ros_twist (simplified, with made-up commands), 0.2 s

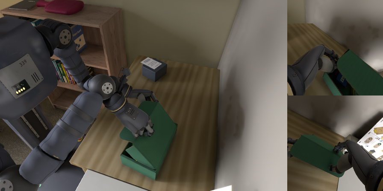R 533 80 968, -9 14 -99, 100 1 -9, 52, tips 14 13 124, 24 81 126, 7 81 125, -10 40 66, -21 39 60. L 529 232 895, 74 -36 -56, -44 -90 0, 4, tips 16 -36 125, 25 -57 126, 6 -53 125, -10 -43 55, -22 -42 51. Base. Camera 718 -240 1505, -32 63 -71, 89 45 -1

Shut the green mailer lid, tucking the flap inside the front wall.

right_twist: {linear: {x: 0.000, y: -0.004, z: -0.005}, angular: {x: -0.02, y: -0.05, z: -0.02}}
right_gripper: {position: 0.052}
right_thumb: {thumb_x: 0.000, thumb_y: 0.000, thumb_z: 0.000}
right_index: {index_x: 0.000, index_y: 0.000, index_z: 0.000}
right_middle: {middle_x: 0.000, middle_y: 0.000, middle_z: 0.000}
right_ring: {ring_x: 0.000, ring_y: 0.000, ring_z: 0.000}
right_little: {little_x: 0.000, little_y: 0.000, little_z: 0.000}
left_twist: {linear: {x: -0.109, y: 0.038, z: -0.004}, angular: {x: 0.05, y: 0.08, z: -0.21}}
left_gripper: {position: 0.014}
left_thumb: {thumb_x: 0.000, thumb_y: 0.023, thumb_z: 0.001}
left_index: {index_x: 0.002, index_y: -0.037, index_z: 0.001}
left_middle: {middle_x: 0.000, middle_y: -0.030, middle_z: -0.001}
left_ring: {ring_x: 0.001, ring_y: 0.006, ring_z: 0.012}
left_little: {little_x: 0.000, little_y: 0.000, little_z: 0.000}
cmd_vel: {linear: {x: 0.000, y: 0.000}, angular: {z: 0.00}}
